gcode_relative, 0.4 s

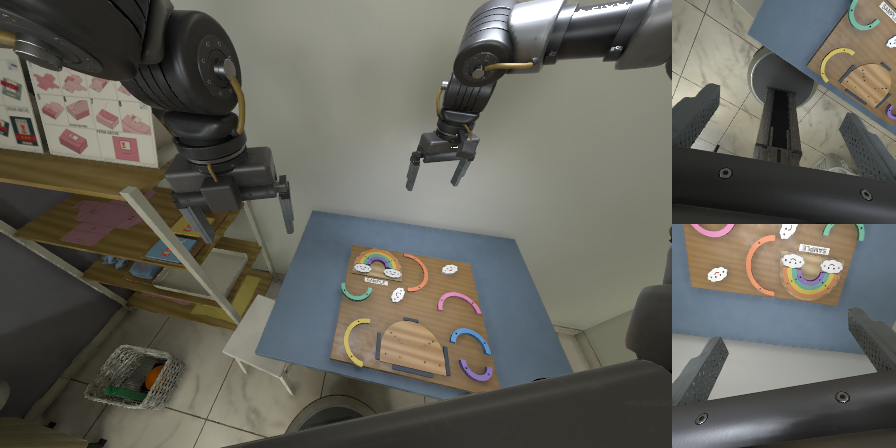R 543 -324 1269, 0 0 -100, 0 100 0, 110. L 378 81 1349, 0 0 -100, 0 -100 0, 110. Base. Camera 129 -13 1604, 68 -11 -73, -16 -99 0

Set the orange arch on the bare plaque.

T1 G91 G1 X-2.5 Y-15.4 Z-53.4 A0.0 B0.0 C-2.5 S54.2
